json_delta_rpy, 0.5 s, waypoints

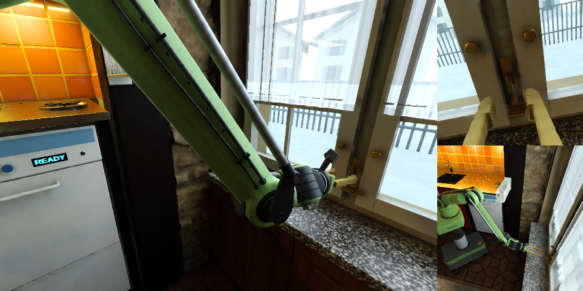R 623 -905 803, 69 -69 -23, -71 -71 1, 40. Camera 40 -604 1094, 94 12 -33, 13 -99 -1

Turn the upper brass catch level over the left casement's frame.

{"arm": {"position": {"x": 10.3, "y": -9.2, "z": -2.1}, "rotation": {"roll": -0.7, "pitch": -1.6, "yaw": 0.0}}}
